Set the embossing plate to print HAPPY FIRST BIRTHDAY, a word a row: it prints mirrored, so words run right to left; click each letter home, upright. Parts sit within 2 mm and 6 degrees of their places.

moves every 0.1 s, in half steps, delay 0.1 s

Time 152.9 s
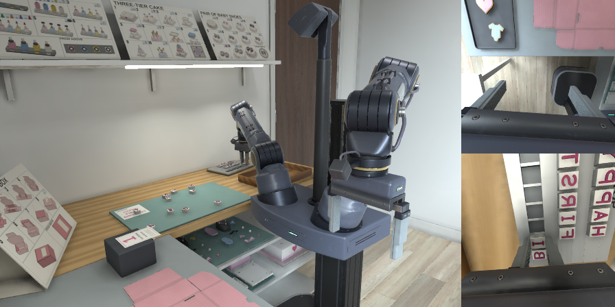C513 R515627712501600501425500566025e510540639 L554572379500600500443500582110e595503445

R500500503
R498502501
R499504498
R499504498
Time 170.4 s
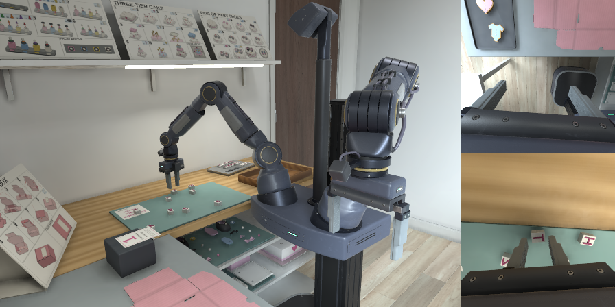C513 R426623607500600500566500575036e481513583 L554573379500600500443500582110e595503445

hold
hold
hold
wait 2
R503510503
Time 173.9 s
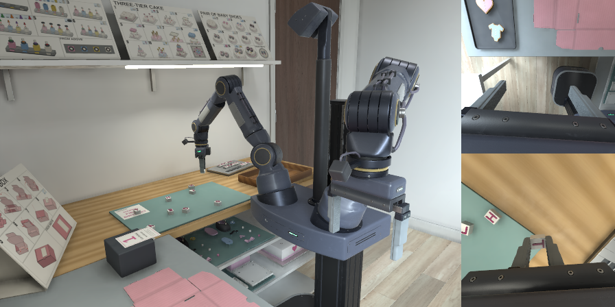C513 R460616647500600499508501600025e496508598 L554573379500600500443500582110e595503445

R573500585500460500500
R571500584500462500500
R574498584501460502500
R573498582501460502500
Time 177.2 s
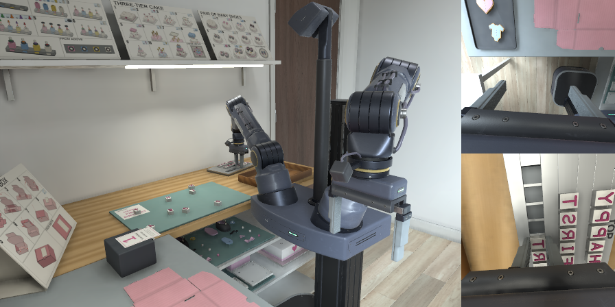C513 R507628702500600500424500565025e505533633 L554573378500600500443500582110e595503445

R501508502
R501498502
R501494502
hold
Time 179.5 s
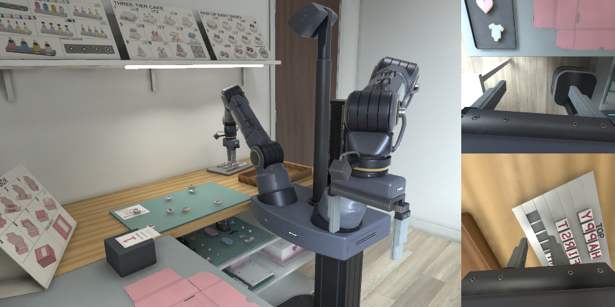C513 R495616687501600500453500588036e500519618 L554573379500600500443500582110e595503445

R456498440498540501500
R457500442500538500500
R456500440500538500500
R456498443500538500500
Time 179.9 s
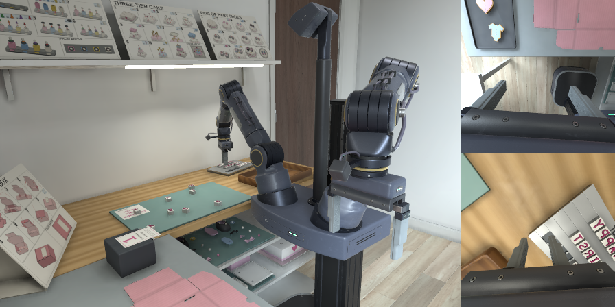C513 R484616673500600500483500599036e498513608 L554573379500600500443500582110e595503445

R456498443500538500500
R456498440498540501500
R456500440498540501500
R456500440500538500500
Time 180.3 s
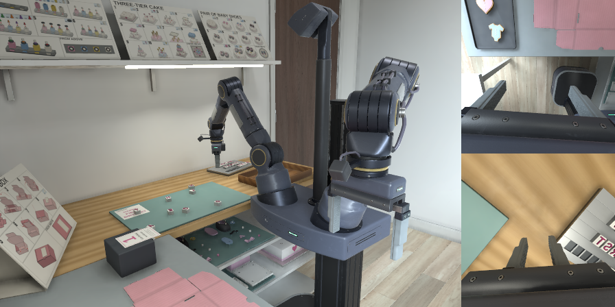C513 R476615662500600500507500600036e498510603 L554573379500600500443500582110e595503445

R455500442500538500500
R455498442498540501500
R457498442498538501500
R459500443500538500500
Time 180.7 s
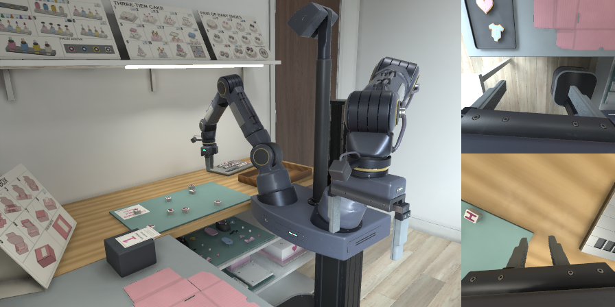C513 R466615650500600500535500594036e498507598 L554573379500600500443500582110e595503445

R457500442500538500500
R455504442497540500500
R457508445498538501500
R458516446500538500500
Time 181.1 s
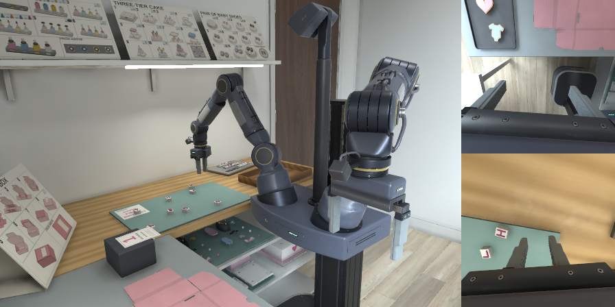C513 R455616636500600500562500578036e496506593 L554573379500600500443500582110e595503445

R461522446500538500500
R465528451500536500500
R469528459498530501500
R480518472498520501500
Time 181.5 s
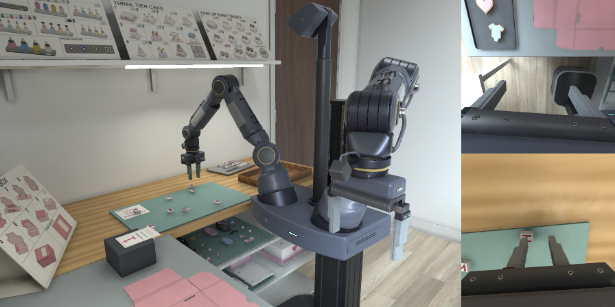C513 R448620626500600500579500562036e492508591 L554573379500600500443500582110e595503445

R491506489
hold
hold
R503500500500500500500
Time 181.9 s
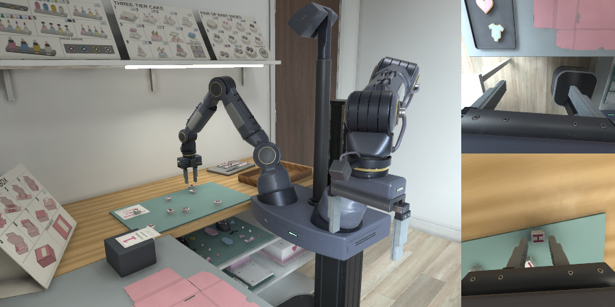C513 R445623623500600500584500554036e490509590 L554573379500600500443500582110e595503445

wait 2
R501508502e489504493
R503520500500502500500
R502526499
R503524500
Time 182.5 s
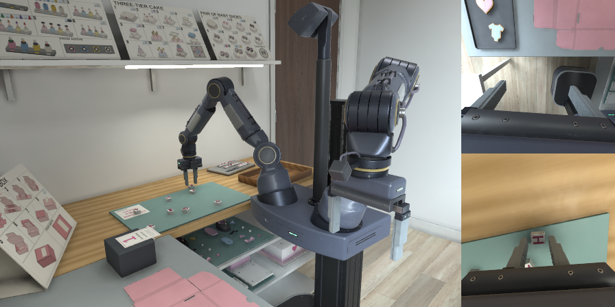C513 R445627622500600500584500554036e487511589 L554573379500600500443500582110e595503445

R501514502
hold
hold
R503498500500500500464
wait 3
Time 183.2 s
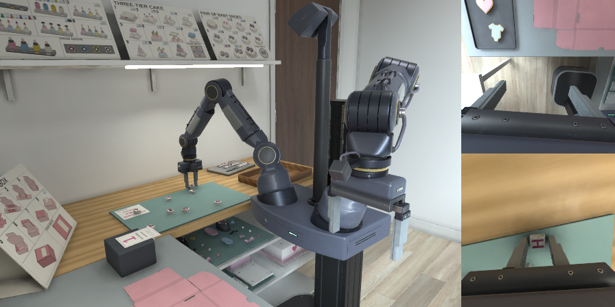C513 R446629623500600500584500554036e486511589 L554573379500600500443500582110e595503445

hold
hold
R501496502
R501478502
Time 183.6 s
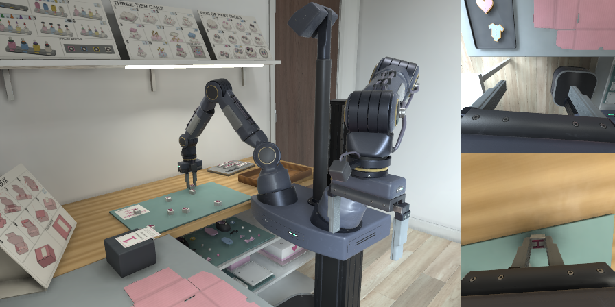C513 R446628623500600500584500554025e486511589 L554573379500600500443500582110e595503445

R503456503
R514438517500508500500
R530436537500520500500
R545456558500530500500
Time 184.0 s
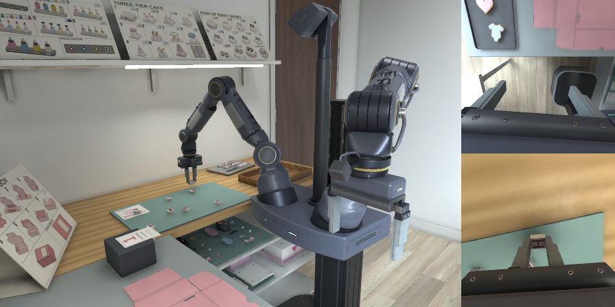C513 R446621624500600500585500552025e491508589 L554573379500600500443500582110e595503445

R558484574500536500500
R562498579500536500500
R562500579500536500500
R563500580500538500500
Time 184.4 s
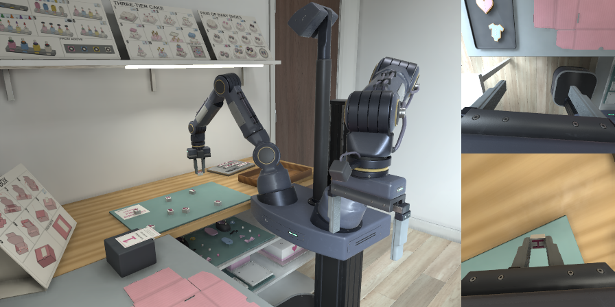C513 R459615640500600500596500527025e495507593 L554573379500600500443500582110e595503445

R562500581500538500500
R562498581500538500500
R562498579501538502500
R563500580503538500500
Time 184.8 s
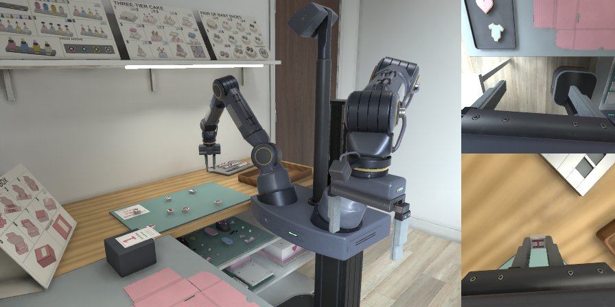C513 R471615656500600499600500500025e492511598 L554573379500600500443500582110e595503445

R563500580502538499500
R560498580500538500500
R562498579500538500500
R562502579500538500500
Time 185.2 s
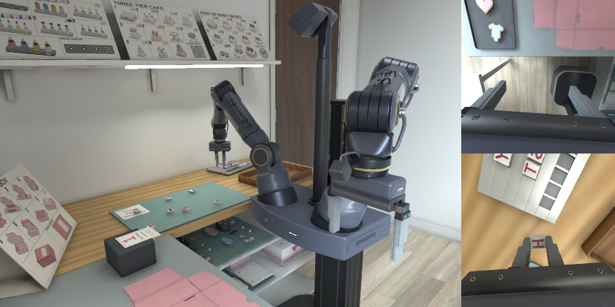C513 R482615671500600500597500475025e490516605 L554573379500600500443500582110e595503445

R562506579501538502500
R562516579501538502500
R558524574500536500500
R547526560502532499500
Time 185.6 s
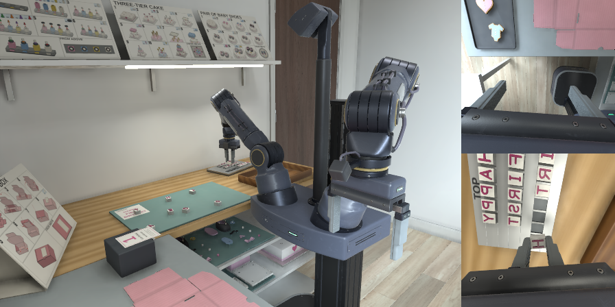C513 R497618689500600500585500447025e489529620 L554573379500600500443500582110e595503445

R534522545503526500500
R518512522501514502500
hold
hold
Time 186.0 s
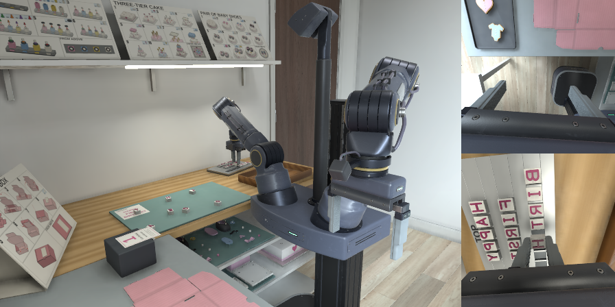C513 R502622697500600500576500434025e490534625 L554572379500600500443500582110e595503445

hold
hold
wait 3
R502508499
R502518499
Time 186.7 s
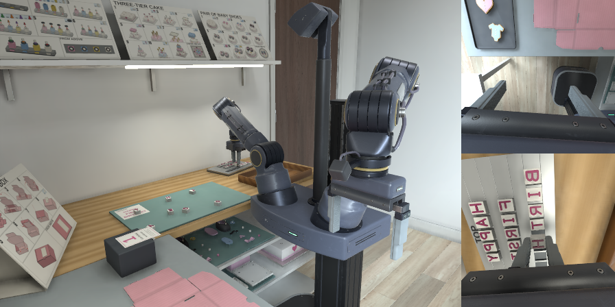C513 R502622697500600500576501435025e490534625 L554573379500600500443500582110e595503445

R502520499
R502516499
R502514499
R502514499
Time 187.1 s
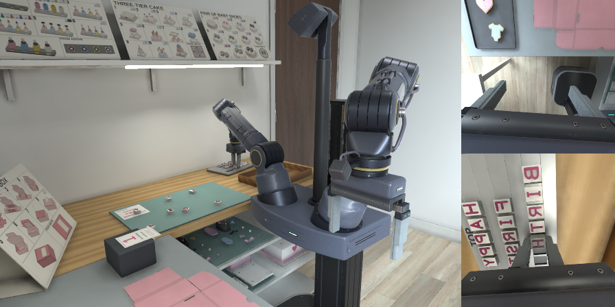C513 R502626697500600500576501435025e490536626 L554573379500600500443500582110e595503445

R502510499
hold
hold
hold
R500508500
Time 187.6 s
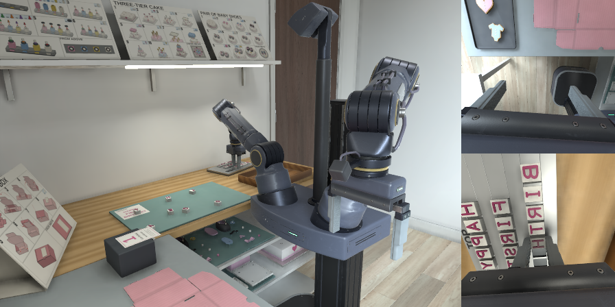C513 R502627697500600500576500435025e490537627 L554573379500600500443500582110e595503445

R500516500
R500520500
R500522500
R500522500
R500520500
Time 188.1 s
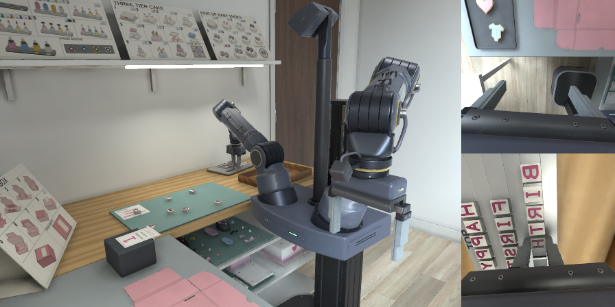C513 R502628697499600501576501435025e490537627 L554573379500600500443500582110e595503445

R500508500
R500496500
R500494500
hold
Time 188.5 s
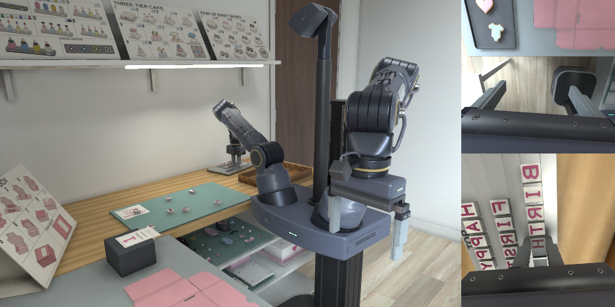C513 R502628697500600500576500435025e490537627 L554573379500600500443500582110e595503445

hold
R502494499500500500511
hold
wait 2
R502496499
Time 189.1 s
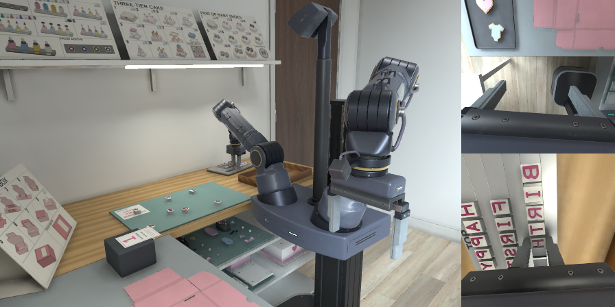C513 R502627697500600500576500435036e490537627 L554572379500600500443500582110e595503445

hold
R502496499
R502478499
R498458494
R487446469
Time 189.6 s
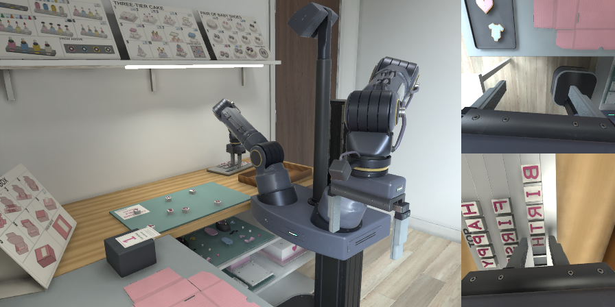C513 R502624697500600500576500435036e490534625 L554572379500600500443500582110e595503445

R475446438500498500500
R465464413500496500500
R460486401500494500500
R456498396
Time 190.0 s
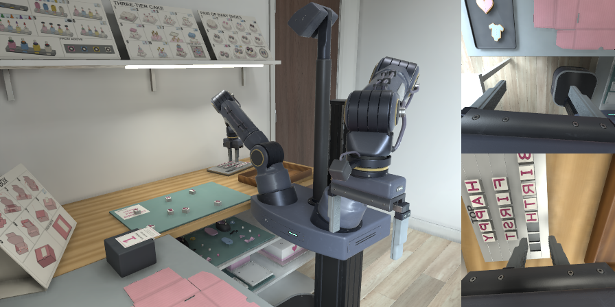C513 R498615686500600500576500436036e489524615 L554573379500600500443500582110e595503445

R456500396500496500500
R458500395500494500500
R458500395
R457498398497496500500
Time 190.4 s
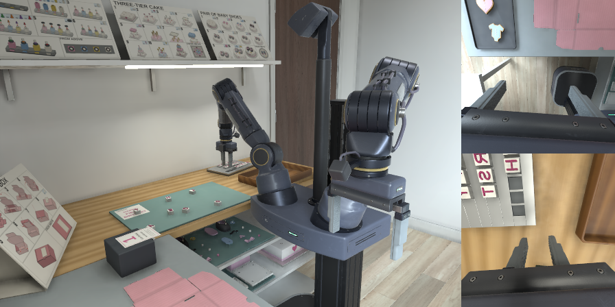C513 R487615661500600501579501439036e495509597 L554573379500600500443500582110e595503445

R457498398497496500500
R456500396500494500500
R458500395500494500500
R459500396
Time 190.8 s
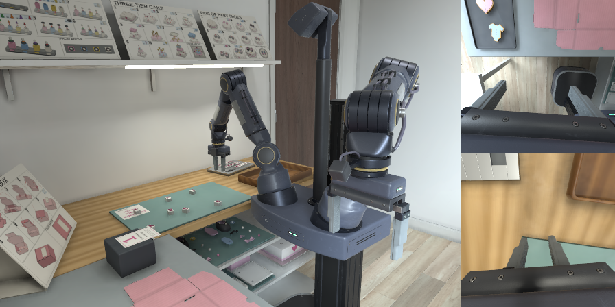C513 R479615642500600501581501441036e503503591 L554573379500600500443500582110e595503445

R456498393497496500500
R458498395498496501500
R458498395498494501500
R459500394
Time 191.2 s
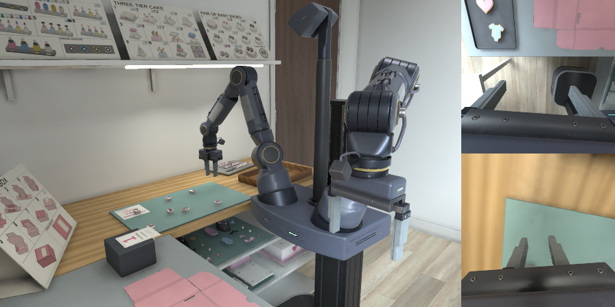C513 R469615618500600501583501445036e514499590 L554573379500600500443500582110e595503445

R458500392500496500500
R462500391500496500500
R465498394499496498500
R467498390497496500500
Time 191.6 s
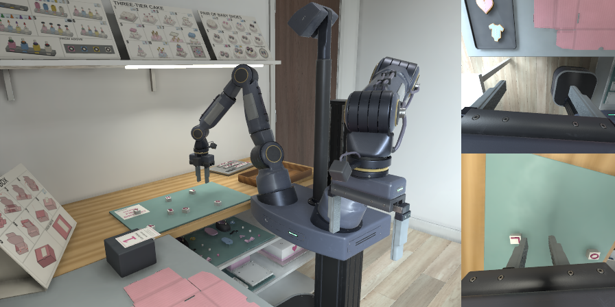C513 R461615598500600501585501447036e513499589 L554573379500600500443500582110e595503445

R468500389498494501500
R475502391498494501500
R475506391
R475518394498496501500
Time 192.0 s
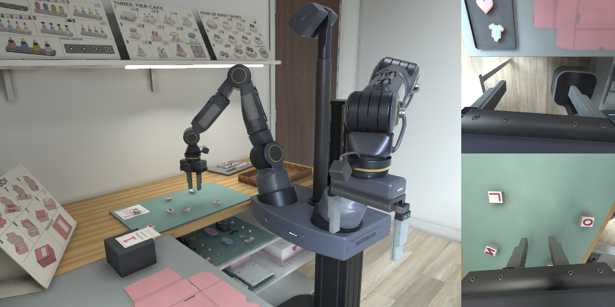C513 R454616572500600500587500451036e505499582 L554573379500600500443500582110e595503445

R473530401498494501500
R478532425
R482526447500496500500
R493514475
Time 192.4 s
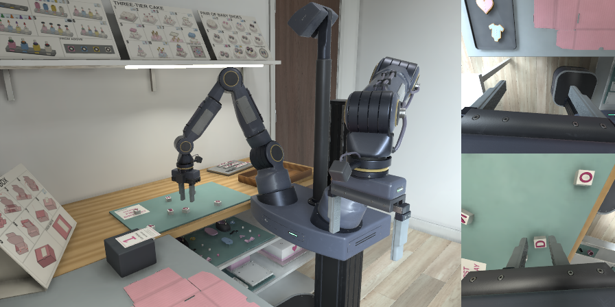C513 R449622554500600500588500453036e495503570 L554573379500600500443500582110e595503445

hold
R501500502
hold
hold
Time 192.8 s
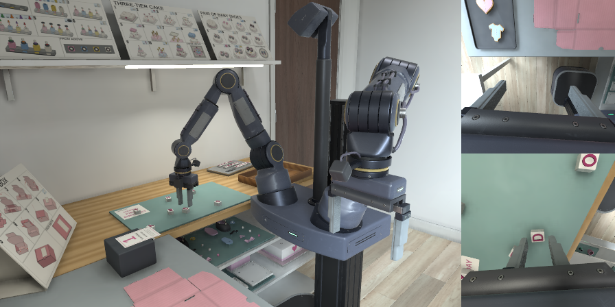C513 R448623551500600501589500454036e494503569 L554573379500600500443500582110e595503445

hold
R500500503
R501500504
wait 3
R501508502
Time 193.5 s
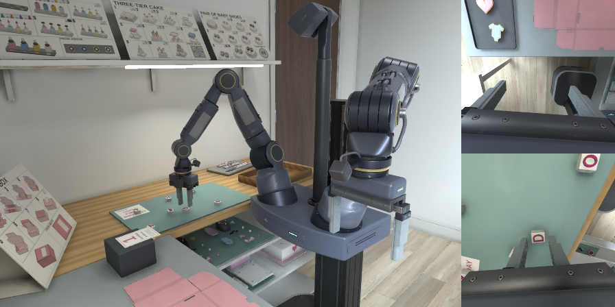C513 R448623552500600501589500454036e494503569 L554573379500600500443500582110e595503445

R501520502500502500500
R503526503
R501524502
R501514502
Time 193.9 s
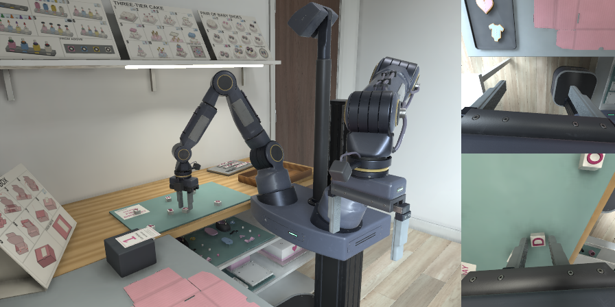C513 R448628552500600501588500453036e490505567 L554573379500600500443500582110e595503445

hold
hold
R501498502498500501464
hold
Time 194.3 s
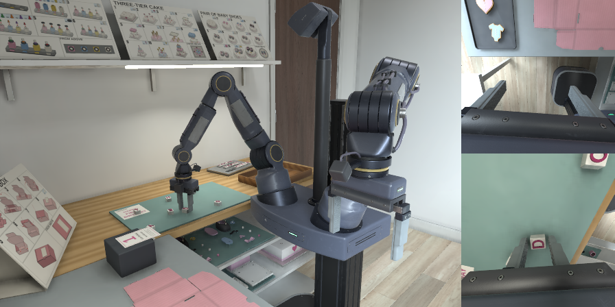C513 R448628552500600501588500453036e490505566 L554573379500600500443500582110e595503445

hold
hold
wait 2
R501496502
R501480502
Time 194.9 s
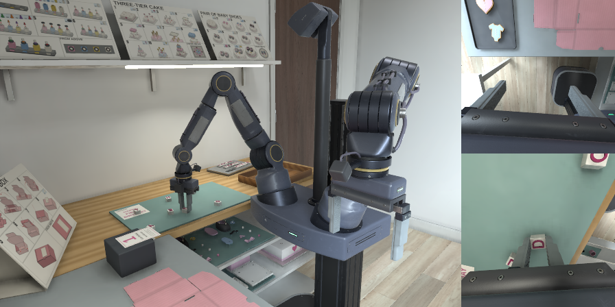C513 R448628552499600500588501453025e490505567 L554573379500600500443500582110e595503445

R500462503500498500500
R502446512500490500500
R506442523500480500500
R513456541500472500500
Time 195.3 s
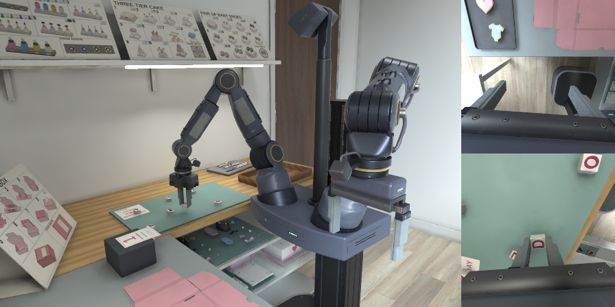C513 R448620553499600500591501458025e498501573 L554573379500600500443500582110e595503445

R517476559502464499500
R519492570502460499500
R519498570500462500500
R519500570500462500500
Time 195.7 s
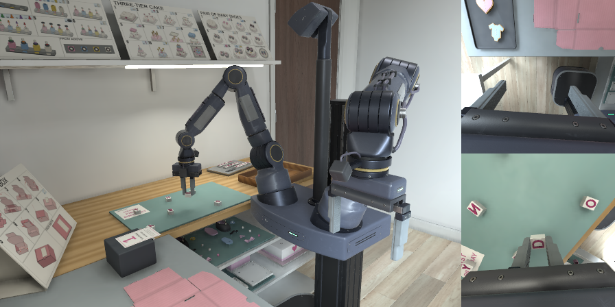C513 R451616565500600500598500482025e504500581 L554573379500600500443500582110e595503445

R518498573500460500500
R520500572500460500500
R520500569500460500500
R523498569502460499500
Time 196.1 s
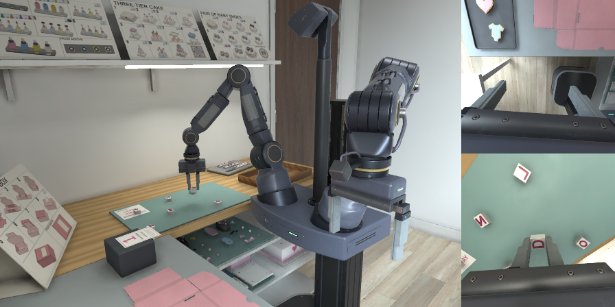C513 R455616580499600499599501511025e509499587 L554573379500600500443500582110e595503445

R523498569502460499500
R525500568500460500500
R525500568500462500500
R526498569500462500500
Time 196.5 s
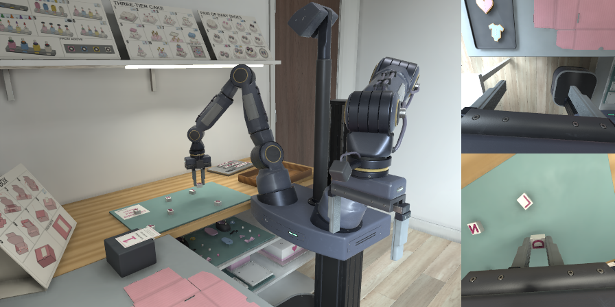C513 R459615592500600499593500536025e512499589 L554573379500600500443500582110e595503445

R526498569500460500500
R526500569501458502500
R525500568501460502500
R526500569502460499500
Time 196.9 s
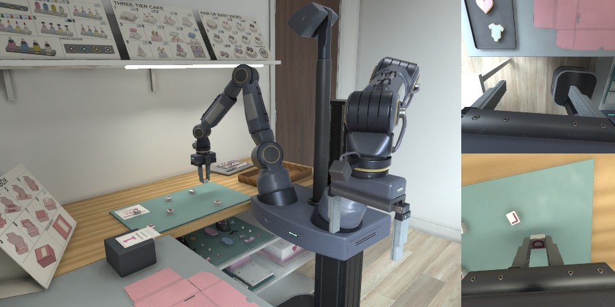C513 R464615606500600499580501560025e514499590 L554573379500600500443500582110e595503445

R527500568502460499500
R527500568500460500500
R527498568500460500500
R527498568500460500500
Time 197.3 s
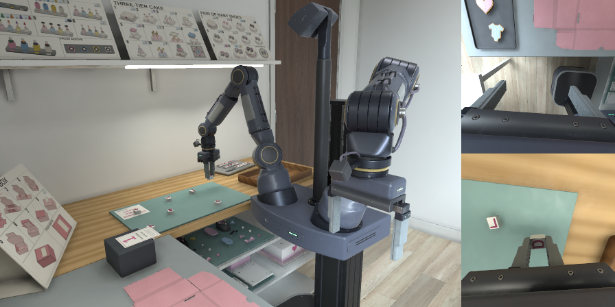C513 R470616621500600499559500580025e513499590 L554573379500600500443500582110e595503445

R527500568500458500500
R529500570501460502500
R529500567503460500500
R529498567502460499500
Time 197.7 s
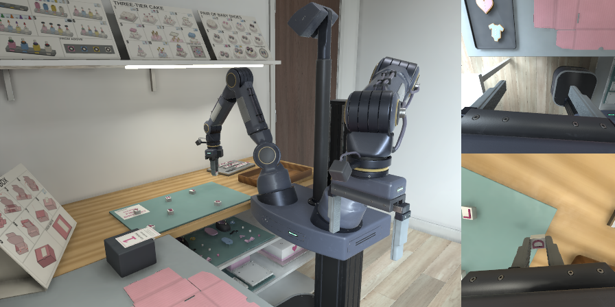C513 R475615635500600499534501594025e507501591 L554573379500600500443500582110e595503445

R527498568500458500500
R529500567500460500500
R530500568500460500500
R530500568500460500500
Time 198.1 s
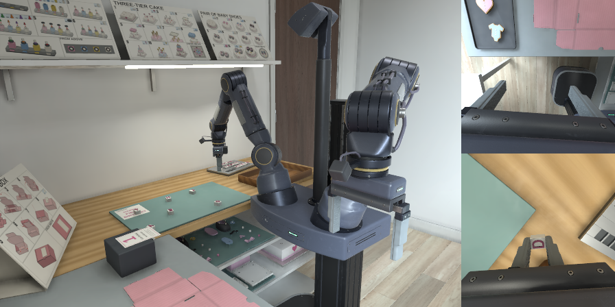C513 R481615649500600499506501600025e501505594 L554573379500600500443500582110e595503445

R526500567501460502500
R528500565503460500500
R528498565502460499500
R529498567500460500500
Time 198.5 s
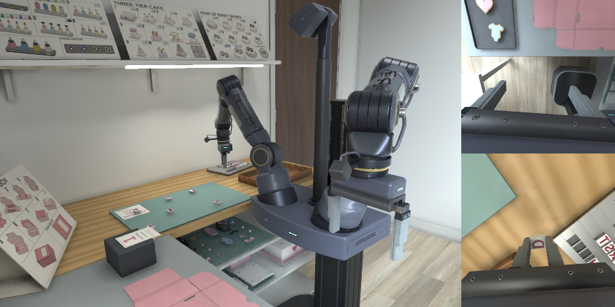C513 R487616663500600500477500597025e496510601 L554573379500600500443500582110e595503445

R529500567500460500500
R529506567501460502500
R528510565501462502500
R526516567500460500500
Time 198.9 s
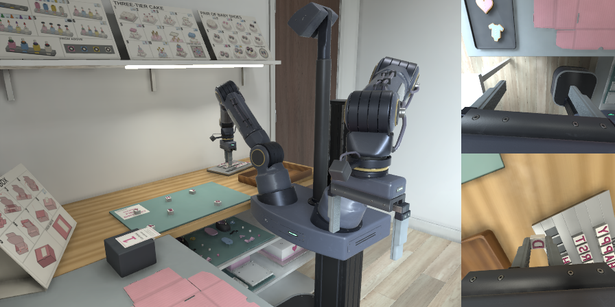C513 R492616677500600500450500587025e494516610 L554573379500600500443500582110e595503445

R524522563502460499500
R520524553502466499500
R517520543501474502500
R510510525501486502500
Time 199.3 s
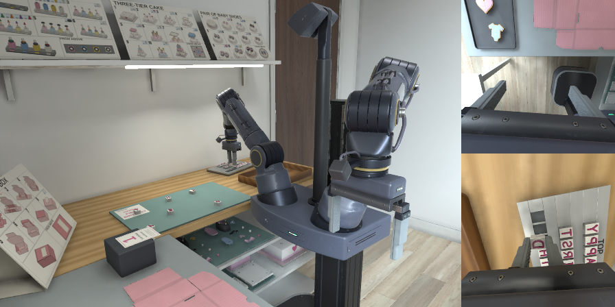C513 R497620689501600500429501570025e495525620 L554573379500600500443500582110e595503445

hold
hold
hold
hold
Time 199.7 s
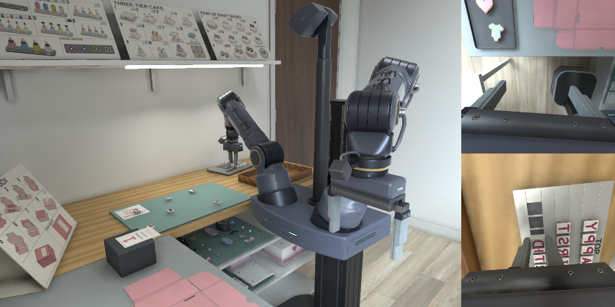C513 R498622693500600500424500566025e495527623 L554573379500600500443500582110e595503445

R502500499
R500500497
R502500496
hold
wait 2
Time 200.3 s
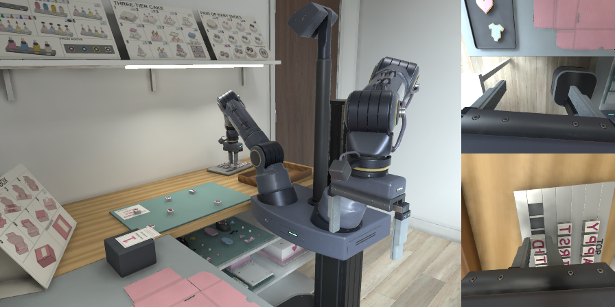C513 R498622692500600500425500566025e495527623 L554573379500600500443500582110e595503445

R500508500
R499518498
R499520498
R500516500
R502514499
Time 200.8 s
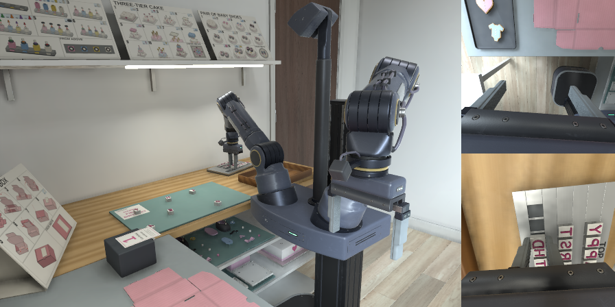C513 R498625692500600500425500566025e495528624 L554573379500600500443500582110e595503445

R502514499
R502510499
hold
hold
